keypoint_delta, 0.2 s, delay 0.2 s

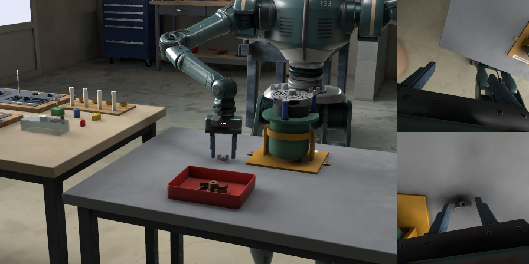R 79 577 1655, 0 100 0, -100 0 8, 52. L 684 289 1665, 0 100 0, -97 0 24, 110. Base. Camera 599, 0 29 96, 100 0 0

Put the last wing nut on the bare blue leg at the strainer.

R499501501462499502542500496 B500500500
